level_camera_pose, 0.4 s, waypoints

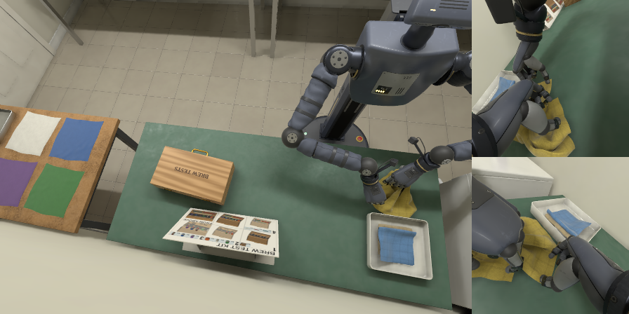R 517 1137 222, 23 97 8, 31 1 -95, 26, tips 15 19 124, 15 75 125, 6 44 74, -10 40 66, -21 39 60. L 592 1124 298, -6 99 8, 81 0 59, 24, tips 15 -20 124, 15 -74 125, 6 -43 74, -10 -40 66, -21 -39 59. Base. Camera 1960, -9 93 35, 100 10 0
R629784305523597508531501405026t500500500i500500500m500500500r500500500l500500500 L648781325494599508581500559024t500500500i500500500m500500500r500500500l500500500 B500500500

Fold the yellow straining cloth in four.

R629786305523597508531500405026r500499500 L648786325493599509581500558024m499500500
